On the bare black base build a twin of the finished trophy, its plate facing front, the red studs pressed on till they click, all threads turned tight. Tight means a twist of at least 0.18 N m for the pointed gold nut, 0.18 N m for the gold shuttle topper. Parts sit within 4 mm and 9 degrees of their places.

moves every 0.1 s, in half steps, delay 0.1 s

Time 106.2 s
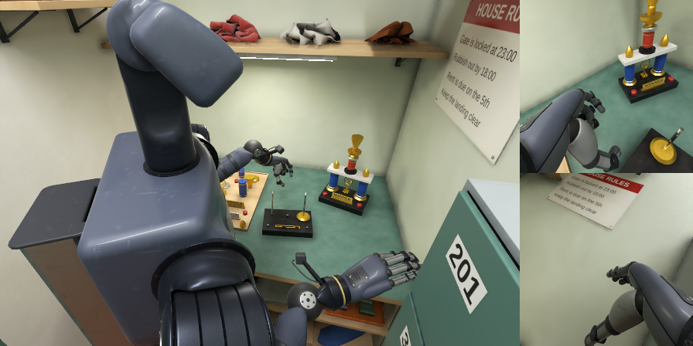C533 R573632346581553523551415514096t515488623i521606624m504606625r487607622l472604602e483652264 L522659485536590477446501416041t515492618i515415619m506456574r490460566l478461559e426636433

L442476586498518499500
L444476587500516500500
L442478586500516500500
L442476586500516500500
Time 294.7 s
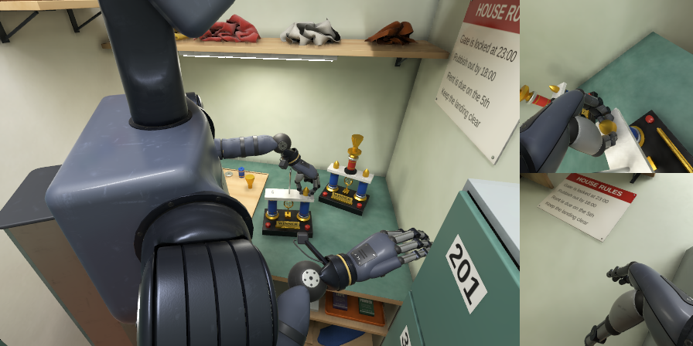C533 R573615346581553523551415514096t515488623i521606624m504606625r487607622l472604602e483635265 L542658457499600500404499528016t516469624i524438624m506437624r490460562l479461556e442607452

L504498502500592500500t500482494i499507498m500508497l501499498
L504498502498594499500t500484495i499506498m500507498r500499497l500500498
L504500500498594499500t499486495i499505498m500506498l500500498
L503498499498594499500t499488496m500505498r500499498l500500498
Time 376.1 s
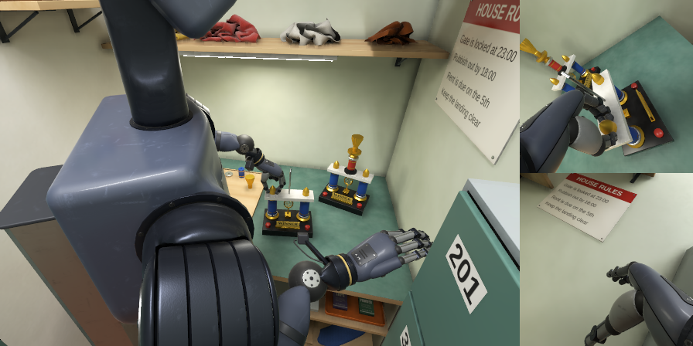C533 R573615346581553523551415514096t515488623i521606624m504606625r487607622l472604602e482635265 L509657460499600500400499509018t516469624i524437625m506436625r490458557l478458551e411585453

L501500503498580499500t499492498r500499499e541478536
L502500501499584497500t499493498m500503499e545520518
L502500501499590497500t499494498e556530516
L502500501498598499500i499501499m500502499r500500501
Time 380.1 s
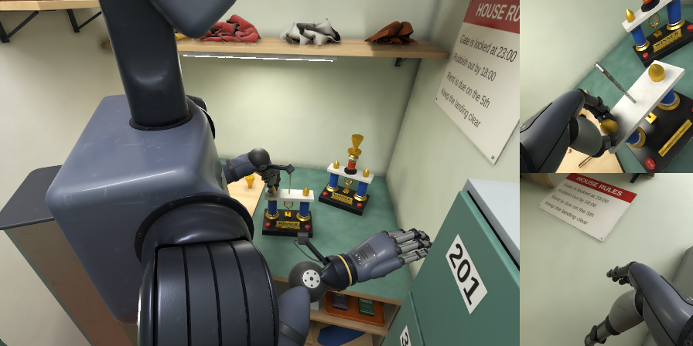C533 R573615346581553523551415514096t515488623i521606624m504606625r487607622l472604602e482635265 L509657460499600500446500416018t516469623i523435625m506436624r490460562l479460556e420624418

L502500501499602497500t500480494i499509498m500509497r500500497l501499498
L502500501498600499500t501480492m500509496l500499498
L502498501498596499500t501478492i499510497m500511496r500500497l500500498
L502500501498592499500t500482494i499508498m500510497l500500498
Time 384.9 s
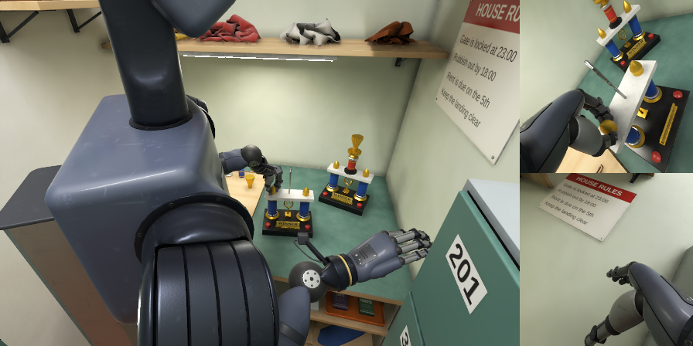C533 R573615346581553523551415514096t515488623i521606624m504606625r487607622l472604602e482635265 L509657459499600500422499437017t517469624i523437624m506437625r491460561l479460554e412614428

L499498502499596497500t499484495i500505499m500507497l500500498
L499500502498592499500t499486496r499499497l500500498
L502500501500584500500t499487496i499504499m500506498l500499498
L502500501500578500500t499489497e536412575
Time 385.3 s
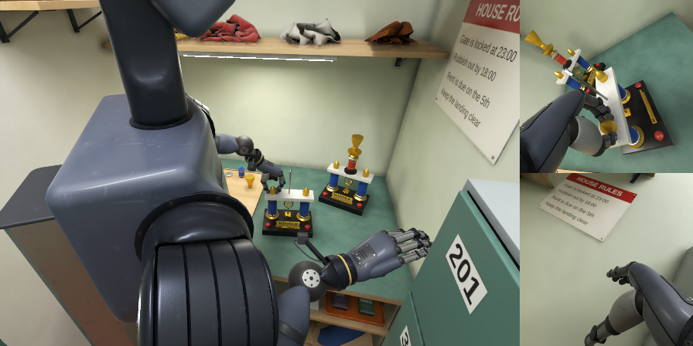C533 R573615346581553523551415514096t515488623i521606624m504606625r487607622l472604602e482635265 L509657460499600500400499501017t516469624i524437625m506436625r490459557l479460552e410587451

L501500503498578499500t499490497i499502499m500505498r500499499
L502498501498582499500l500499499
L502498501499586497500r500498499
L504498502499590497500t499488496i500503499
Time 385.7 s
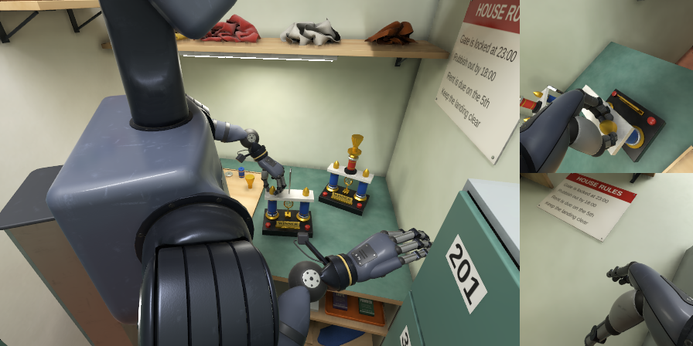C533 R573615346581553523551415514096t515488623i521606624m504606625r487607622l472604602e482635265 L509657460500600500418499557018t516470624i523437624m507436625r490458556l478458551e420581460

L502498501498590499500t499485495i500504499m499506498e567532517
L504498500500566500500
L505498498500530500500t499484495i499506499m500508497
hold
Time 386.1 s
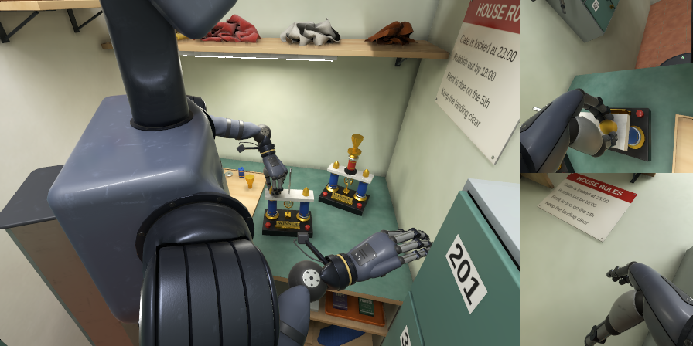C533 R573615346581553523551416514096t515488623i521606624m504606625r487607622l472604602e482635265 L509657460500600500453500588017t516469624i524437625m506436625r490457556l478458550e430585462

Li499505499
L503498499t498487496i499504499m499506498
L503498499500496500500t499494498i500502499m500503499
L503498499500488500500t500501500i500499500m500499500
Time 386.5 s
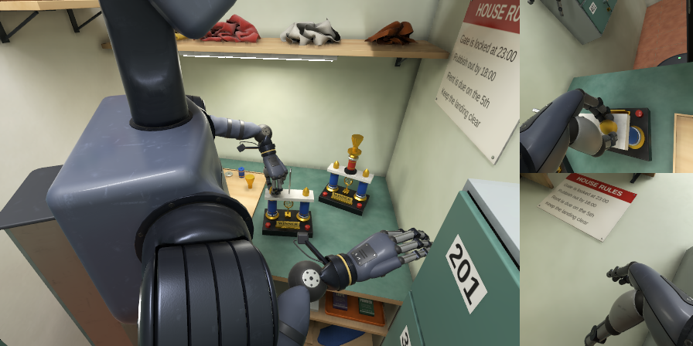C533 R573615346581553523551415514096t515488623i521606624m504606625r487607622l472604602e482635265 L509657460500600500452500588018t516470624i523437625m506436625r490457556l478458550e429585462

L503498497500462500500t500502500i500498500m500498500e470498489
L503500497500428500500i500498500m500498500e441512469
L499500497500408500500
L496498498500404500500e431508458
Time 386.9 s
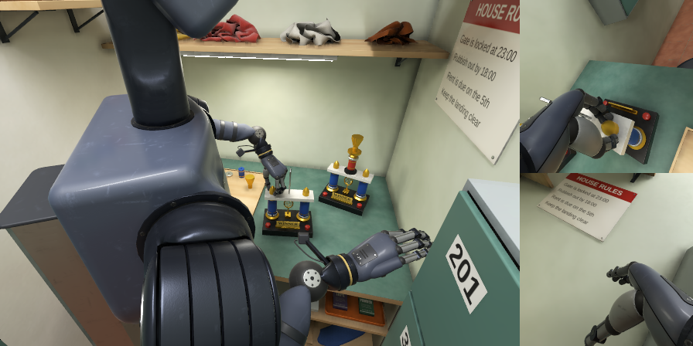C533 R574615346581554523552416514096t515488623i521606624m504606625r487607622l472604602e482635265 L510658460500600500418500557023t516473624i524435625m506434625r490457556l478458550e419586457

L499498497500406500500e439548436
L503500499500406500500t501498500e450586412
L502500501503404499500t501499500e469598403
L502500501503398499500t500501500r500501502l500501501
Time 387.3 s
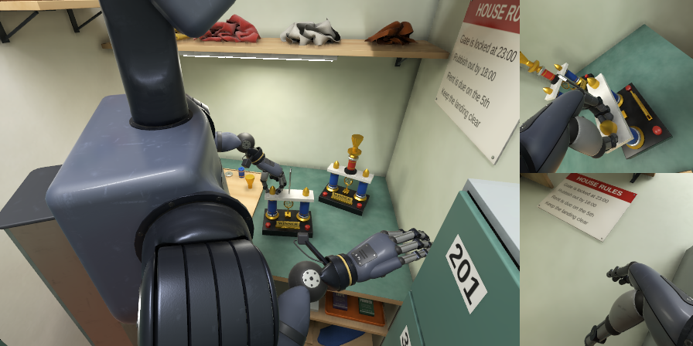C533 R573615346581554523552416514096t515488623i521606624m504606625r487607622l472604602e482635265 L509657460500600500400500490022t516472624i524435625m507434625r490457556l478458550e409600441

L502500501502394501500
L502500501502390501500l500501501e556618378
L502500501502390501500r500500501l501500501
L503500497500390500500i500499500r500500502l501501503
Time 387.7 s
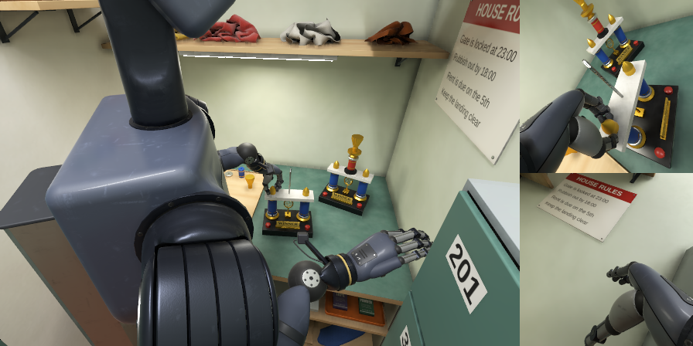C533 R573615346581553523551415514096t515488623i521606624m504606625r487607622l472604602e482635265 L509657460500600500438500422024t516473624i524434625m507434625r490458558l478459552e418624416

L503500497499396502500l500500502
L503498497501432503500t499500500r500500502l500500502
L503498497501472503500l500500502
Lm500499500r500501503l501501503
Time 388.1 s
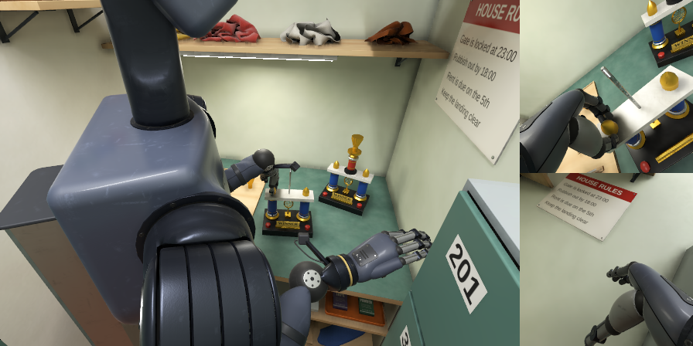C533 R574615346581554523552416514096t515488623i521606624m504606625r487607622l472604602e482635265 L510657460500600500484500401024t516473624i524434625m507434625r490458560l478460555e434633404

Lr500502503
Lt500498501i500501501m500503501r500501505l500501504
L502500501500506500500t500498500i500500501m500501500
L502500501500514500500t501488497i499505499m499506498r500499500l501500500
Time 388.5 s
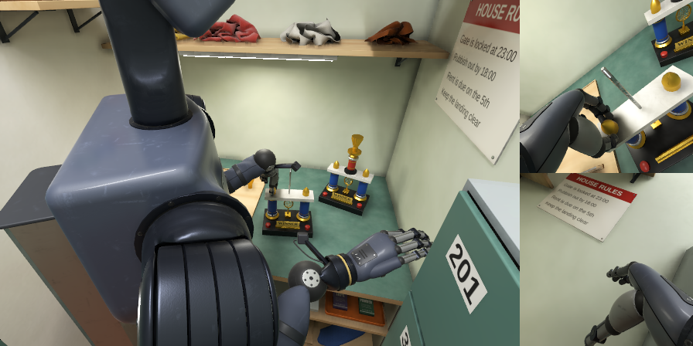C533 R574615346581553523552415514096t515488623i521606624m504606625r487607622l472604602e482635265 L510657460500600500483500401022t515472625i524434626m507435625r490460565l478461559e434633405

L500500500500530500500t500497499i500502499m500502499r500500501l501500500
L497500501500548500500t500490498i500505499m500505499r500500499l500500499e443474538
L499500502500570500500t501483495i499507498m500508497r500500497l500500498
L499500502500588500500t501479493i499509497m499510496
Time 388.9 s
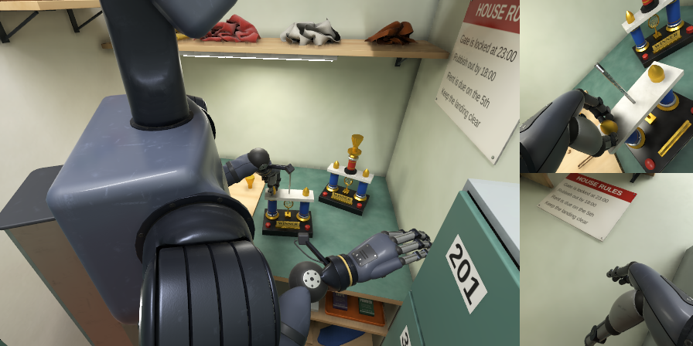C533 R574615346581553523551415514096t515488623i521606624m504606625r487607622l472604602e482635265 L510657460499600500450500413018t517470624i524437625m506437625r490459564l479461558e423628412

L499500502500598500500t500482494i499507498m500508497r500500497l501499497
L499500502499600497500t499484495r500500497
L499500502499600497500t499485496i499505499m500507498l501499498
L500500500498600499500t498487496m500506498r500500497l500500498
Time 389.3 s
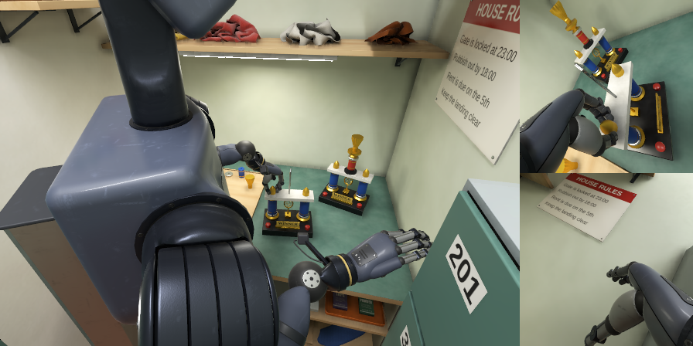C533 R573615346581553523551415514096t515488623i521606624m504606625r487607622l472604602e482635265 L509657460500600500405500469017t517469624i524437625m506437625r490459560l479460555e409607434

L502500501498596499500t498488497i499505499l500500498e510390605
L502500501498592499500t497491498i500504499m500505499r500499497l500500498e530424579
L502500501500594500500t496492498i500503499m500503499l500499498
L500500500500598500500t494493498i500502499m500502499
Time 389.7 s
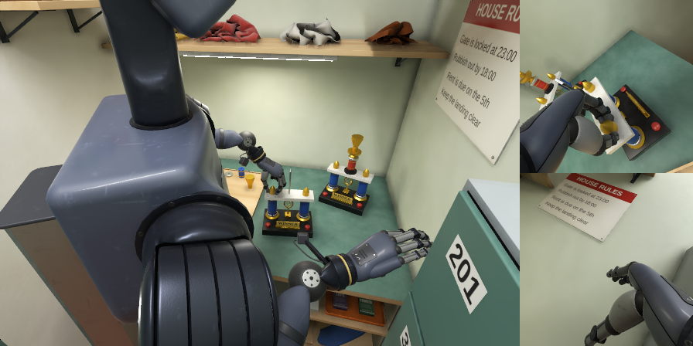C533 R573615346581553523551415514096t515488623i521606624m504606625r487607622l472604602e482635265 L509657460499600501408499538018t519470625i524437625m506437625r491459557l479460552e415589453

L502500501498600499500t494495498i500501500m500502499r499499499
L501500498498598499500t497497499i499500500m500501500r499499501l500500501
L502496501498570499500t497496499r500500502l500500502
L504496502498530499500t496493498i500501499m500502499r500500502
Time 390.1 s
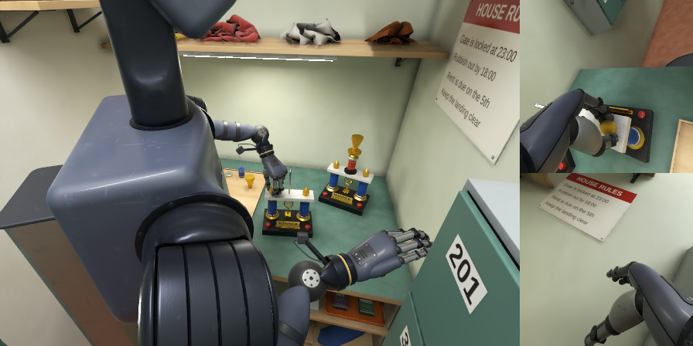C533 R573615346581553523551415514096t515488623i521606624m504606625r487607622l472604602e482635265 L509657460500600500450500587020t515471624i523436625m506436625r490458558l478459552e429588460

Lt498492498i500503499m500503499r500499500
Lt499494498m500502499
Lt500493498r500500499l500500499
L501500498500496500500t500497500i500501500m500501500r500501500
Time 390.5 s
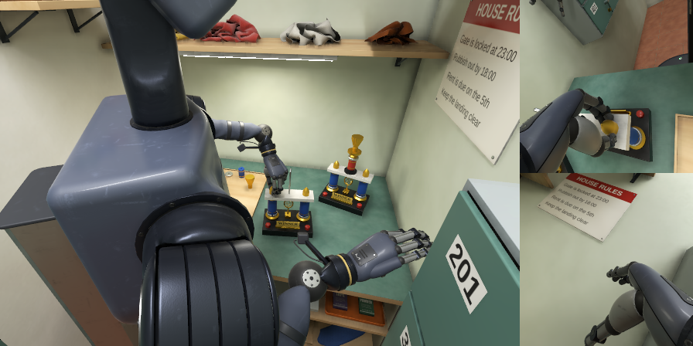C533 R573615346581553523551415514096t515488623i521606624m504606625r487607622l472604602e482635265 L510657460500600500452500588019t514470624i524436625m506437625r490457558l478459553e429589460

L501500498500490500500t500501500i500499500m500499500l500500501
L499500497502464501500t500502500i500498500m500498500l500500501
L499500497502430501500i500497500m500497500e444492479
L498500499500410500500i500499500m500498500
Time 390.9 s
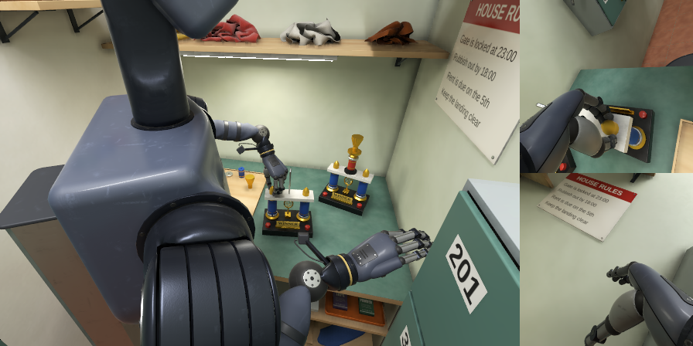C533 R574615346581554523552416514096t515488623i521606624m504606625r487607622l472604602e482635265 L510657460500600500430499571024t513473624i524434625m506435625r490458558l478459553e423588458

L498500499500406500500
L501498498500408500500i500501500e441522452
L501498498501408498500t501500500m500499500r500500502l501500501e450558430
L502500501501408498500e465582416
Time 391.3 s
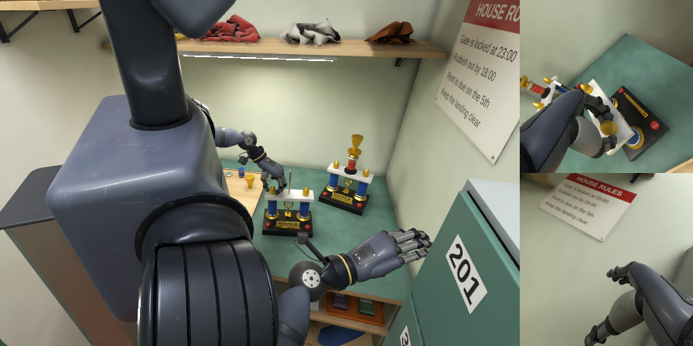C533 R574615346581553523551415514096t515488623i521606624m504606625r487607622l472604602e482635265 L510657460500600500401500510024t514473624i524434625m506434625r490458559l478459554e410593448

L500500500502406501500l500500501
L502500501502404501500i500499500r500500502l500500501e512608396
L502500501502404501500r500502503l500500502
L503500499502406501500r500502503
